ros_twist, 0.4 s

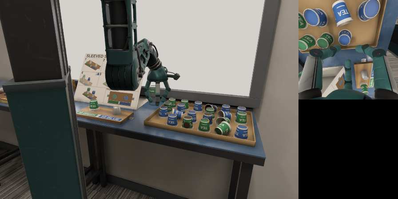R 276 236 81, -1 0 -100, -98 -18 1, 46, tips 0 -31 152, 27 16 152, -27 16 153. Base. Camera -27 -532 356, 31 90 -31, 94 -33 -1

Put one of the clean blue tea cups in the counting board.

twist: {linear: {x: 0.056, y: -0.032, z: -0.011}, angular: {x: -0.01, y: 0.01, z: -0.18}}
gripper: {position: 0.045}
thumb: {thumb_x: 0.000, thumb_y: 0.000, thumb_z: 0.000}
index: {index_x: 0.000, index_y: 0.000, index_z: 0.000}
middle: {middle_x: 0.000, middle_y: 0.000, middle_z: 0.000}
cmd_vel: {linear: {x: 0.000, y: 0.000}, angular: {z: 0.000}}
